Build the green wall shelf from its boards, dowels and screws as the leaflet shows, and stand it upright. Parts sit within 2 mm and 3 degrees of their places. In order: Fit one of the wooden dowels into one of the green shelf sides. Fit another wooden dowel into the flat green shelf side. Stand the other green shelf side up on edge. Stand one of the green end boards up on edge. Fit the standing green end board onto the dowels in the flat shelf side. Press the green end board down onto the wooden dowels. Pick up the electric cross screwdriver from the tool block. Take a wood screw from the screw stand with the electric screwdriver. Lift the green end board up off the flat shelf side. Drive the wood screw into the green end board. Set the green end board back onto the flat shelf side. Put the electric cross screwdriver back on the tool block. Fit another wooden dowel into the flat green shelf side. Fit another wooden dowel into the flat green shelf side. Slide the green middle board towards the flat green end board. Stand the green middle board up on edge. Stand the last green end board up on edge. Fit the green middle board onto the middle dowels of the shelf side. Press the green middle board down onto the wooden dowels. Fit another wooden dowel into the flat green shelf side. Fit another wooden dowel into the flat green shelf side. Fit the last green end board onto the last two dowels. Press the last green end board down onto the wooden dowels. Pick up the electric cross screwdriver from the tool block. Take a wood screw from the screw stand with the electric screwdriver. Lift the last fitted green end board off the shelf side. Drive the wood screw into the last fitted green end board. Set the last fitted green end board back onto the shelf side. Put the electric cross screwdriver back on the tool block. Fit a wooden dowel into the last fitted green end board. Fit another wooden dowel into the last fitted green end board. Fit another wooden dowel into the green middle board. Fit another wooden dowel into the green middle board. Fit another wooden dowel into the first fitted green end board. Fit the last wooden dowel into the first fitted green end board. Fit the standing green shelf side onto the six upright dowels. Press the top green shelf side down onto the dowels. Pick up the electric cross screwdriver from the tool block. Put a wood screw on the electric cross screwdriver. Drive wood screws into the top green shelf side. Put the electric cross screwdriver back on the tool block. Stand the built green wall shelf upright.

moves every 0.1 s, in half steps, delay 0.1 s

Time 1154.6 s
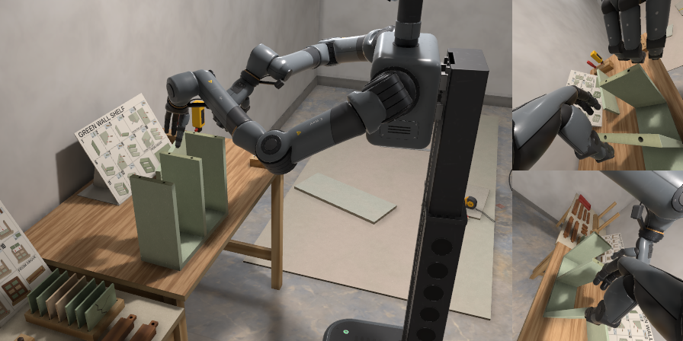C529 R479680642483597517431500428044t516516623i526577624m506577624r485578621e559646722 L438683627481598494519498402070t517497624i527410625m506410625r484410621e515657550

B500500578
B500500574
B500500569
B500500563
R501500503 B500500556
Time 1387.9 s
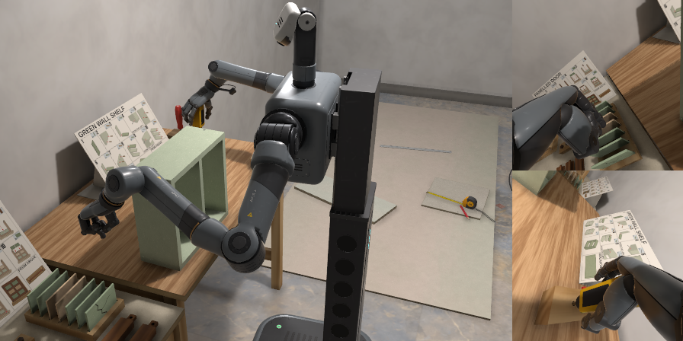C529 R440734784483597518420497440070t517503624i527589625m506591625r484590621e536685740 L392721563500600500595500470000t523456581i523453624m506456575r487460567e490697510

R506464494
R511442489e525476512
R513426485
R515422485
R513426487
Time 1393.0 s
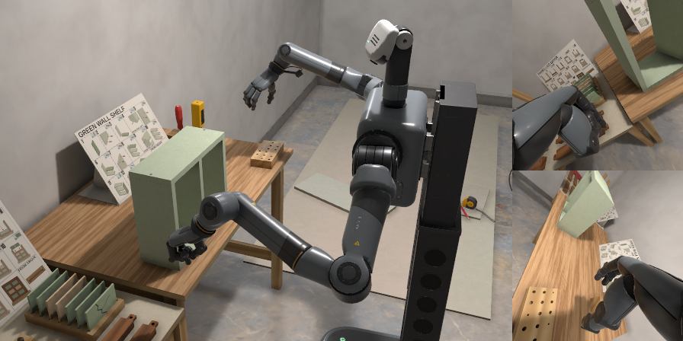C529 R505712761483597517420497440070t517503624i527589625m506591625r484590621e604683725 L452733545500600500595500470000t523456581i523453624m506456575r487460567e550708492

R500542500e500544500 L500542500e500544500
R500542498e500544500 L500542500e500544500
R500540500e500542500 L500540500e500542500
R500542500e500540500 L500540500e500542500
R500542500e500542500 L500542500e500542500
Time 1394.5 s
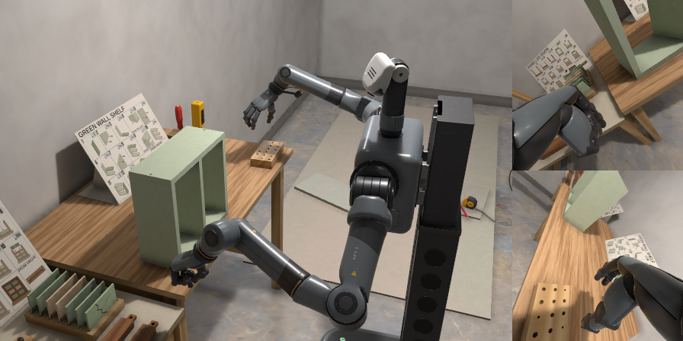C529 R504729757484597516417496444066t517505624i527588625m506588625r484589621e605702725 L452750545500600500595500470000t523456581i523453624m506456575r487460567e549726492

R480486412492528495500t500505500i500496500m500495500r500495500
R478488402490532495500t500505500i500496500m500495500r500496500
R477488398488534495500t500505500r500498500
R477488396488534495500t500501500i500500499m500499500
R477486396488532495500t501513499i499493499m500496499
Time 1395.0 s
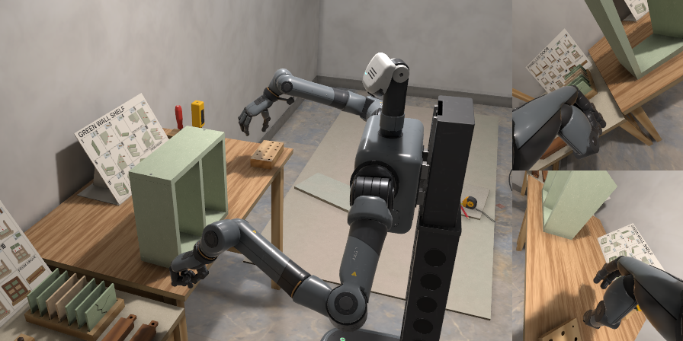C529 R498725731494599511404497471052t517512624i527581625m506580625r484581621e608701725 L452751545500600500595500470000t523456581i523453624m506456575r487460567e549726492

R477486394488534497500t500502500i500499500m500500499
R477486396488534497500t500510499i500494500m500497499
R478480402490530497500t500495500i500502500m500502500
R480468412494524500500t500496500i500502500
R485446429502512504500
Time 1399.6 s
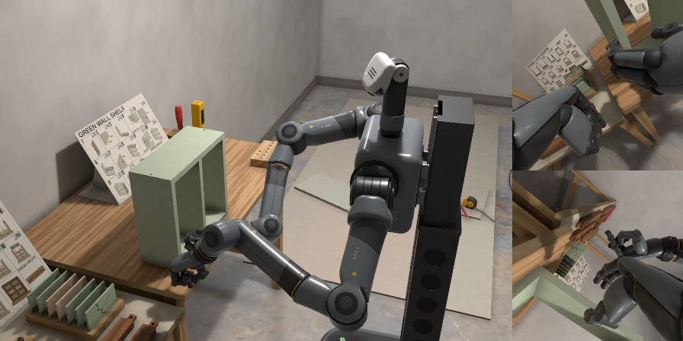C529 R454740580408501540460500408050t517514623i527580625m506580624r484580621e529698661 L451751545500600500595500470000t523456581i523453624m506456575r487460567e549726492

R463502512500502498500
R449502517
R440502522e498496496
R438500526e498492498
R440498526e500494500
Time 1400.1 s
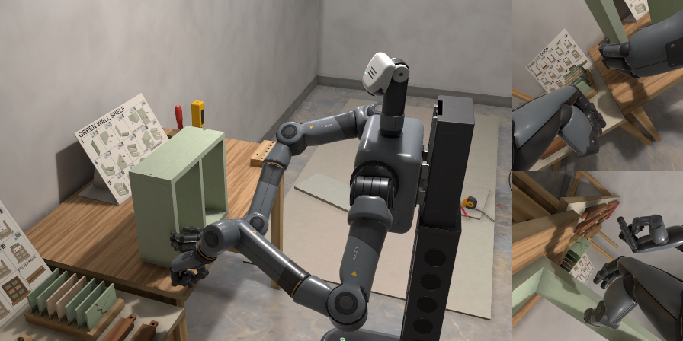C529 R440741585409502541459501409050t517514623i527580625m506580624r484580621e528698660 L451751545500600500595500470000t523456581i523453624m506456575r487460567e549726492

R446500522e500498496
R457502519
R467500516
R477500511
R488500505
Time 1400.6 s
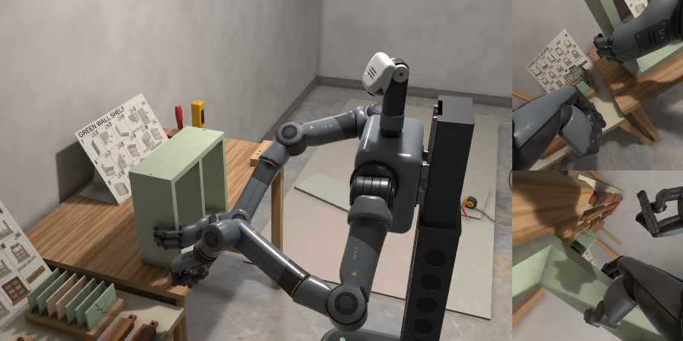C529 R429741590409502541459501409050t517514623i527580625m506580624r484580621e528698659 L451751545500600500595500470000t523456581i523453624m506456575r487460567e549726492

hold
hold
Rt500503500i500497500m500498500r500497500
Rt500505500i500495500m500496500r500495500
Rt500505500m500496500r500495500
Rt500504500i500495500m500496500r500495500
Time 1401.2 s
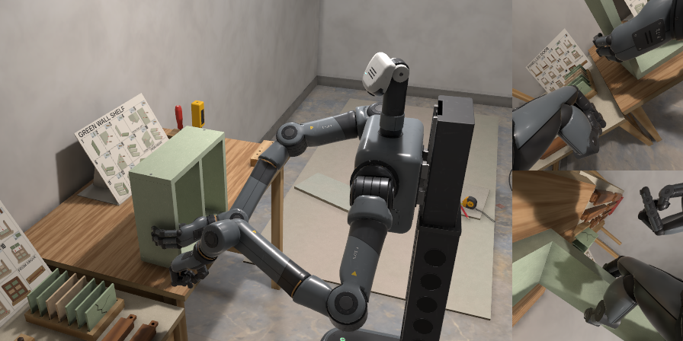C529 R429741591409502540460501409044t517517623i526576625m506578624r485577621e528698659 L451751545500600500595500470000t523456581i523453624m506456575r487460567e549726492

Rt500504500i500495500m500496500r500495500
Ri500495500m500496500r500494500
Rt500503500i500495500m500496500r501494500
Rt500503500i500495500m500496500r501494500
Rt500503500i500495500m500496500r501494500
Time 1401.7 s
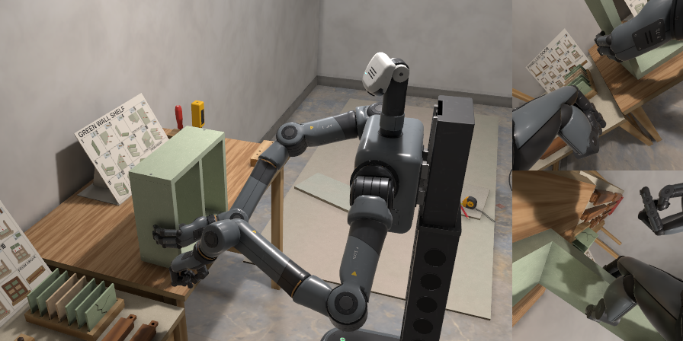C529 R429741591409502540460501409032t517521623i526569625m506572624r485569621e528698659 L451751545500600500595500470000t523456581i523453624m506456575r487460567e549726492

Rt500504500i500495500m500496500r501494500
Rt500504500i500495500m500496500r501494500
Rt500504500i500495500m500496500r501494500
Rt500504500i500495500m500496500r500499499
Rt500504500i500499500m500496500r500500499
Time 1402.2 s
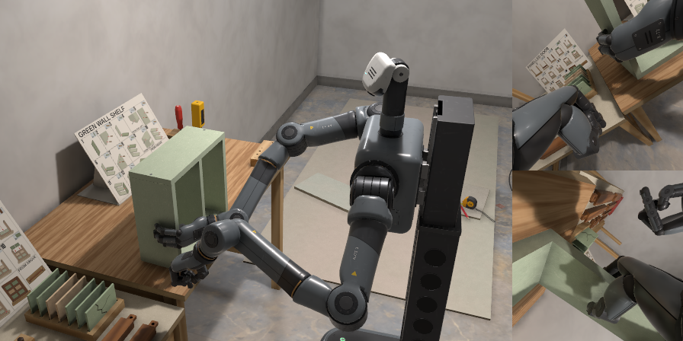C529 R429741590409502540460501409021t517527623i525563625m506566624r486562622e528698659 L451751545500600500595500470000t523456581i523453624m506456575r487460567e549726492

Rt500504500m500496500
Rt500504500m500496500
Rt500504500m500496500
Rt500510497i499492498m500498499r500498499
Rt503531486i498480492m500491496r500495498
Rt507548470i498470485m500485492r501492497
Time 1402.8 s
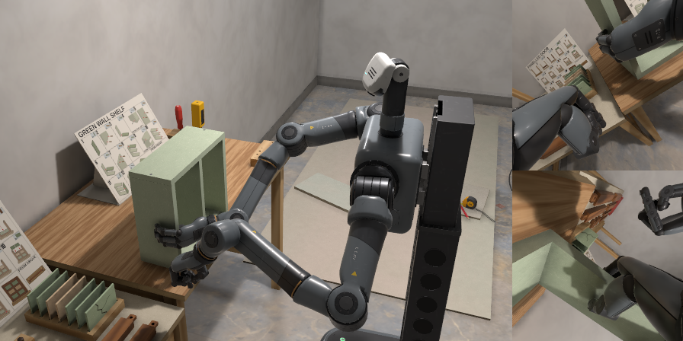C529 R429741590409502540460501409014t517531623i525562625m506562625r486562621e528698659 L451751545500600500595500470000t523456581i523453624m506456575r487460567e549726492

Rt509551465i497467482m500483491
Ri497466481m500482491
hold
Rr501492497
hold
R502496502498500502500
R503478508494500504500
R507456518487500507500
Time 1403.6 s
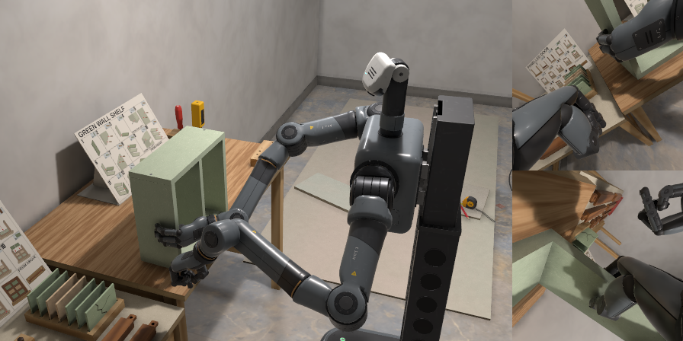C529 R429741591408503540460500408011t516534622i525561625m506562624r486562620e528698660 L451751545500600500595500470000t523456581i523453624m506456575r487460567e549726492

R510428531479502511500e497470542
R513408541473502512500e498466552
R517406547473502514500e502470556
R519410551473502514500e508474561
R518418555471502514500e510478557 L502498502
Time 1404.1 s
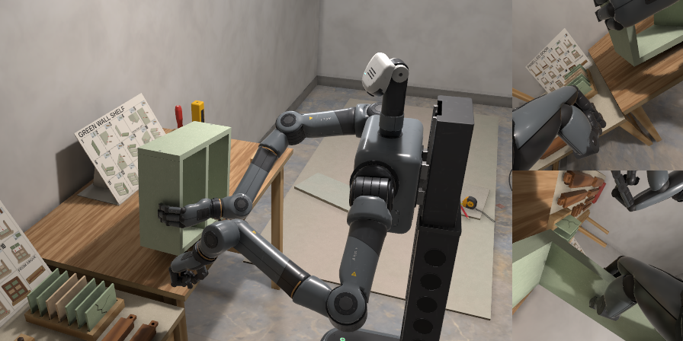C529 R432724599408503539461479410011t516534622i525561625m506562624r486562620e530691674 L451751545500600500595500470000t523456581i523453624m506456575r487460567e549726492

R520420557471504514500e514482555
R524424560473502514500e520484559
R526430562473502514500e522484558 L504498500
R526436564473502512500e526490558
R526440568473502512500e528490556
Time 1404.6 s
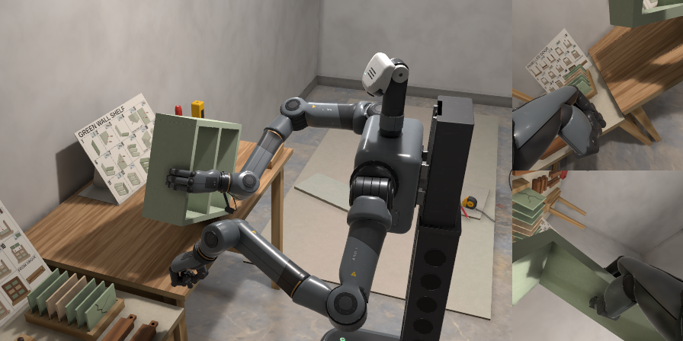C529 R438706614408503540464453419011t516534623i525561625m506562624r486562620e536686690 L451751545500600500595500470000t523456581i523453624m506456575r487460567e549727492

R527446570473502512500e532494554
R529450572473502512500e535494552
R531456572473502512500e535494548
R531460572473502512500t511550466e539498549
R529466574473500512500e545500549
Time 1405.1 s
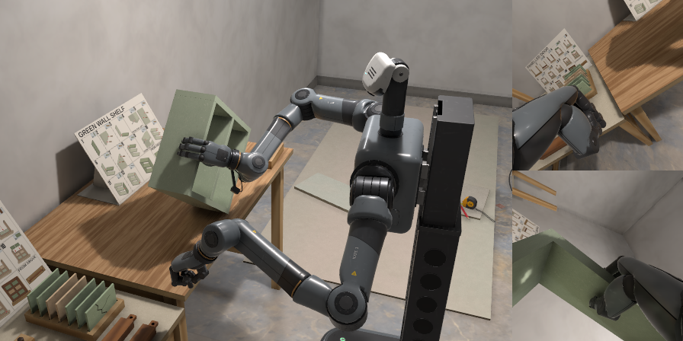C529 R446693633408503540469431435011t516534623i525561625m506562624r486562620e546684705 L452751545500600500595500470000t523456581i523453624m506456575r487460567e549727492

R531470576475500512500e545500545
R533474578475502510500e545498541
R533480576473502510500e548498539
R533486574473500512500e548500535
R531490574475500512500e550500533
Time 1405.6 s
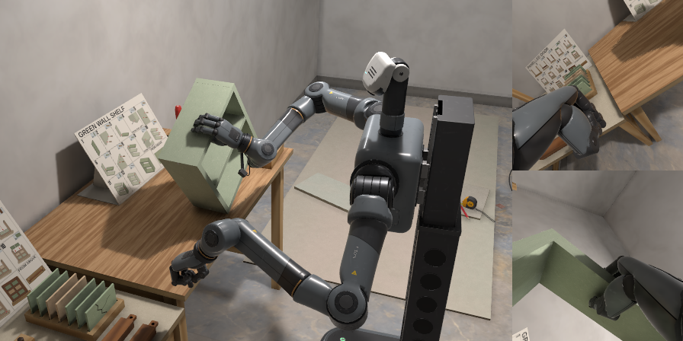C529 R456685654409502540478414454011t517534623i525561625m506561624r486561620e561684716 L452751545500600500595500470000t523456581i523453624m506456575r487460567e549726492

R531494576475500510500
R531498576473500510500
R531502574473500510500
R529506570475500510500t510550465r500495499e543500519
R526500558479500513500e535494514
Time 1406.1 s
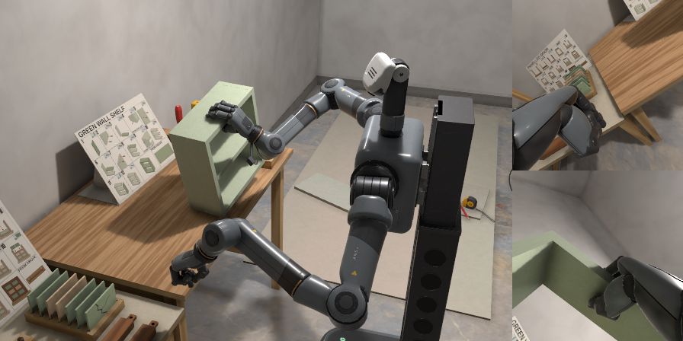C529 R465687676409504541485404477010t520532623i525560624m506558623r487556618e575684723 L452751545500600500595500470000t523456581i523453624m506456575r487460567e549726492

R525484546485500513500t506554463i497468482m500489494r500498500
R525496544487500509500
R525496548487502509500r500497499 L504494502
R521496544487502509500 L502498504
R519494537487502509500
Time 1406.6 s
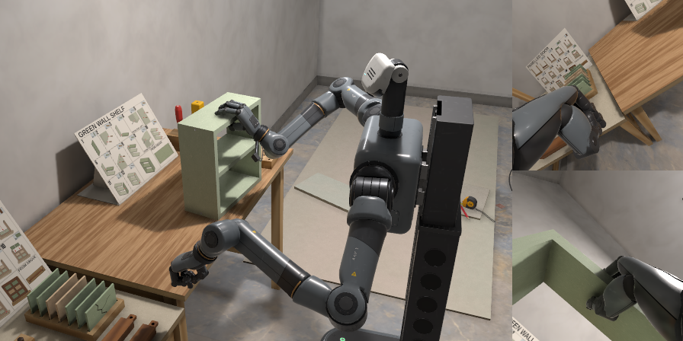C529 R470689689409503540493401492010t519530624i524558624m506556622r487555619e583684726 L451751545500600500595500470000t523456581i523453624m506456575r487460567e549727492

R520498531487500507500
R518502531488500505500
R513504521
L502498498
hold
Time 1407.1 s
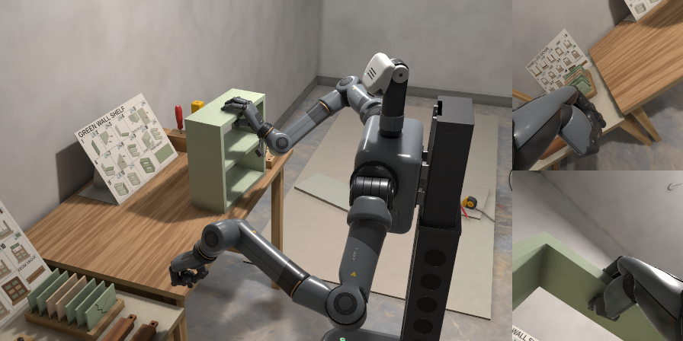C529 R474689696408502540498400500011t517531623i524558624m506558623r486558620e587684726 L451751545500600500595500470000t523456581i523453624m506456575r487460567e549727492

R500502500
hold
R500500500
R500502502t507546475i498476488m500489495r500494498
R500502502498500502500t502517495i499492497m500496498r500498499
Rt500499500i500501500m500501500r500501500
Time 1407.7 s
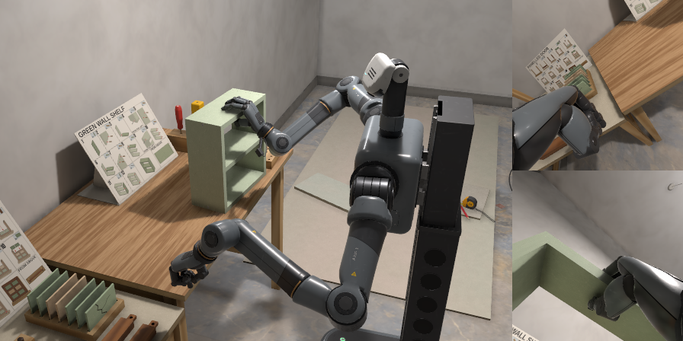C529 R474689696408502540498400500011t517531623i525558624m506558623r486558620e587684726 L451751545500600500595500470000t523456581i523453624m506456575r487460567e549727492

Rt500499500i500501500m500501500r500501500
Rt500499500i500502500m500502500r500502500
Rt500499499i500502500m500502500r500502500
Rt500495499i501506500m500506500r499506500
Rt500490499i501512500m500512501r499512501
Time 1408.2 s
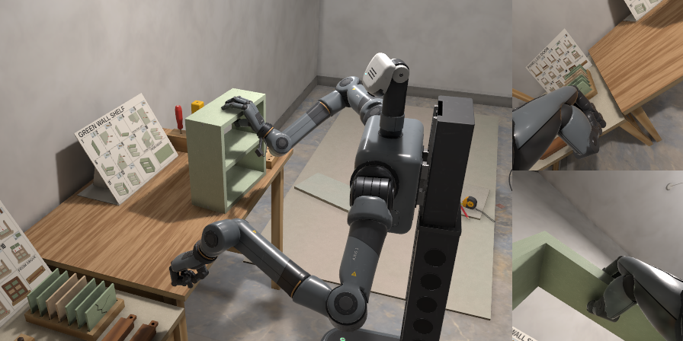C529 R474690696408502540498400501017t518527623i525561624m506562623r486561620e587684726 L451751545500600500595500470000t523456581i523453624m506456575r487460567e549727492

Rt500488500i501515500m500516501r499514501
Rt499492500i501511500m500511501r499511501
hold
hold
Rt500500501r500501500
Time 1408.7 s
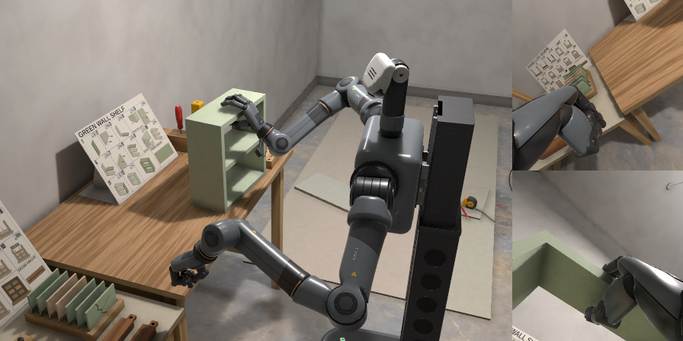C529 R474690696408502540498400501045t517516623i526577624m506577624r485577621e587684726 L451751545500600500595500470000t523456581i523453624m506456575r487460567e549727492

hold
R504500498
R519500491t500501500e506488502
R535498484e516484505
R556498476
R572500471
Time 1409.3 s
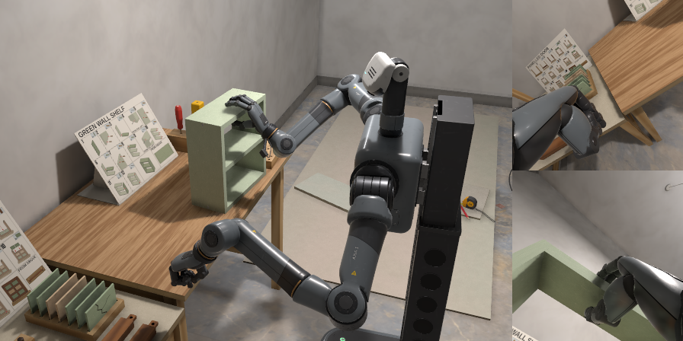C529 R481690693408502540498400501044t517517624i526577624m506577624r485577621e590682727 L451751545500600500595500470000t523456581i523453624m506456575r487460567e549726492

R580498467
R584498466
R582498465
R574498469
R558498476
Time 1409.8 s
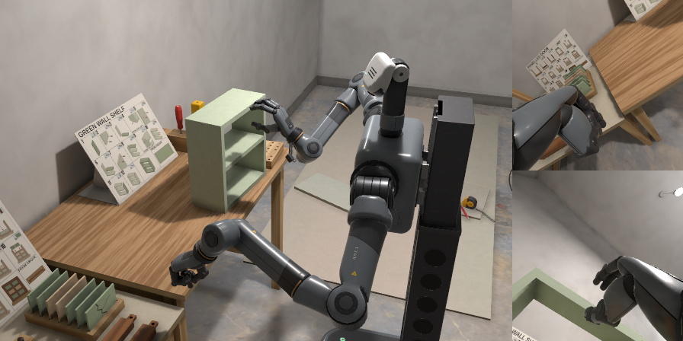C529 R503689684408502540498400501043t517517624i526577624m506577624r485577621e600679728 L452751545500600500595500470000t523456581i523453624m506456575r487460567e549726492

R541500483
R523500489
hold
hold
hold
E492495
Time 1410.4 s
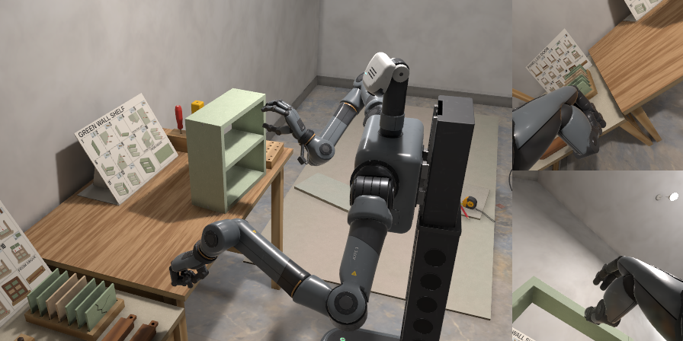C529 R508689681408502540498400501043t517517624i526577624m506577624r485577621e603679727 L451751545500600500595500470000t523456581i523453624m506456575r487460567e549726492

E468481
E435461
E404443
E388433
E390435
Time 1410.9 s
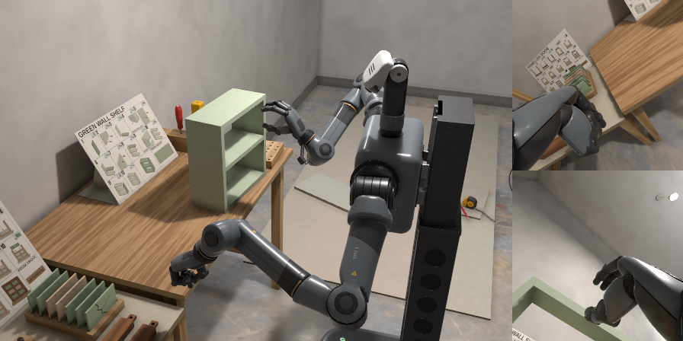C529 R508689681408502540498400501043t517517624i526577624m506577624r485577621e603679727 L451751545500600500595500470000t523456581i523453624m506456575r487460567e549726492

E411448
E445468
hold
hold
hold
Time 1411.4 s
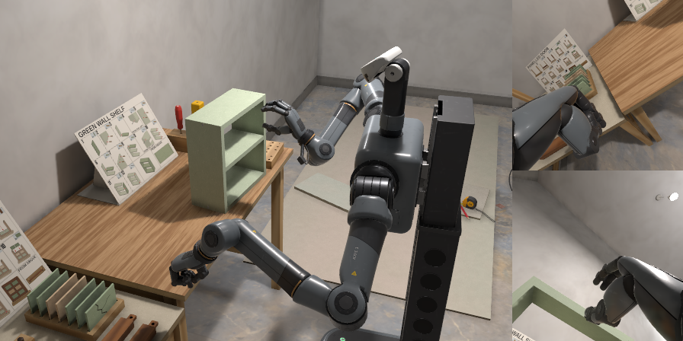C529 R508689681408502540498400501043t517517624i526577624m506577624r485577621e603679727 L451751545500600500595500470000t523456581i523453624m506456575r487460567e549726492

hold
hold
hold
hold
hold
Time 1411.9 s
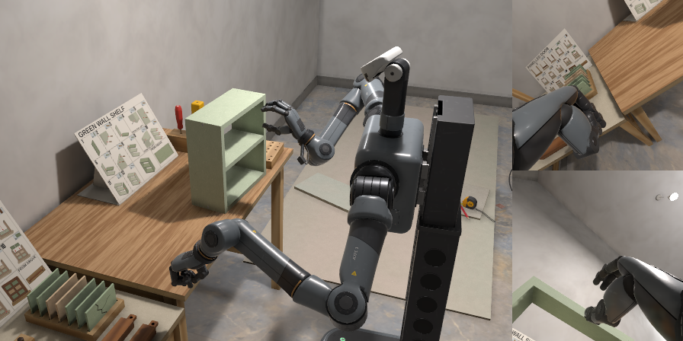C529 R508689681408502540498400501043t517517624i526577624m506577624r485577621e603679727 L451751545500600500595500470000t523456581i523453624m506456575r487460567e549726492

hold
hold
hold
hold
hold
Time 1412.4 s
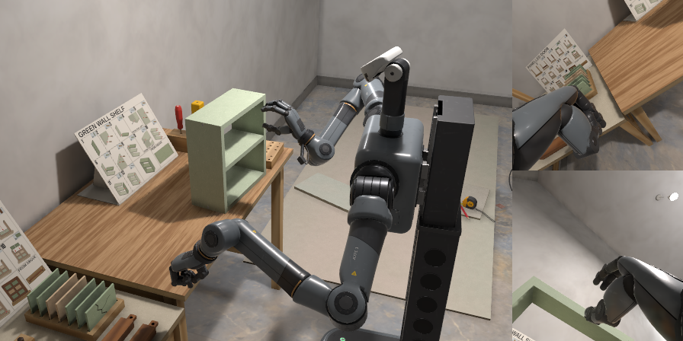C529 R508689681408502540498400501043t517517624i526577624m506577624r485577621e603679727 L451751545500600500595500470000t523456581i523453624m506456575r487460567e549726492

done
